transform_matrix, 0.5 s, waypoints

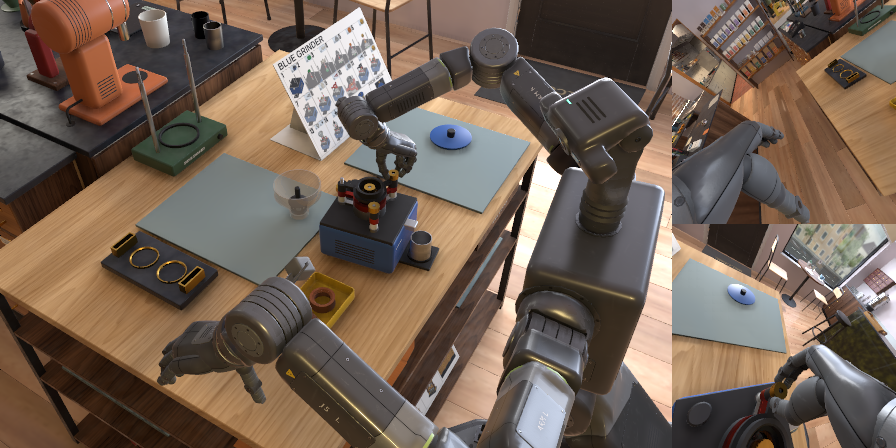R 457 -275 189, 0 -1 -100, -59 -81 1, 18, tips 16 28 125, 24 61 126, 6 61 125, -11 43 56, -22 42 51. L 399 487 408, 0 0 -100, -100 0 0, 96, tips 15 12 123, 21 -106 124, 4 -106 125, -13 -107 122, -28 -104 102. Base. Camera 27 858 1142, 34 -65 -68, -90 -44 -2
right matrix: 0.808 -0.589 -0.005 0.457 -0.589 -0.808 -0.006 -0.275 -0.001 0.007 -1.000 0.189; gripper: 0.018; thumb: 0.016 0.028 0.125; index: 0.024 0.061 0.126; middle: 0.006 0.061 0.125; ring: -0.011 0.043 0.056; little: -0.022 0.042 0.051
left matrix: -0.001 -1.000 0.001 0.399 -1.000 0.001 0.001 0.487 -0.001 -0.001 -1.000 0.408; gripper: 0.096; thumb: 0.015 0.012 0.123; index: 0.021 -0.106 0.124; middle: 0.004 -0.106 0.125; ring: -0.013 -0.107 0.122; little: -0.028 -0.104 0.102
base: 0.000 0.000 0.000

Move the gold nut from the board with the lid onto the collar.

right matrix: 0.937 0.348 -0.001 0.457 0.348 -0.937 -0.001 -0.275 -0.001 0.001 -1.000 0.189; gripper: 0.030; thumb: 0.017 0.024 0.124; index: 0.024 0.069 0.126; middle: 0.006 0.068 0.125; ring: -0.010 0.041 0.059; little: -0.021 0.040 0.054
left matrix: 0.000 -1.000 -0.002 0.398 -1.000 0.000 -0.003 0.487 0.003 0.002 -1.000 0.408
base: -0.001 0.000 0.000
